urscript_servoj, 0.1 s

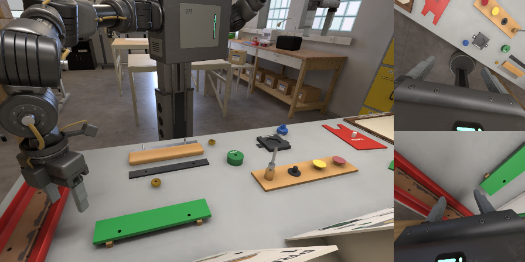R joints 89 55 -107 48 -75 11 -42, 531 -631 70, 0 0 -100, 79 61 0, 66. L joints 131 17 -114 86 -84 39 152, 546 184 385, 0 0 -100, 0 -100 0, 110. Torso joints 797. Camera 930 -590 414, -70 52 -49, 58 81 3
servoj([1.5452, 0.9578, -1.8745, 0.8414, -1.3127, 0.1989, -0.7395]) # right
rq_move(102) # right
servoj([2.2826, 0.3034, -1.9943, 1.4929, -1.4626, 0.6840, 2.6500]) # left
rq_move(0) # left
set_torso([0.797])

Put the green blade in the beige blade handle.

servoj([1.5603, 0.8186, -1.9240, 0.8083, -1.3009, 0.2416, -0.2805]) # right
servoj([2.2846, 0.3013, -1.9956, 1.4881, -1.4647, 0.6873, 2.6457]) # left
set_torso([0.795])
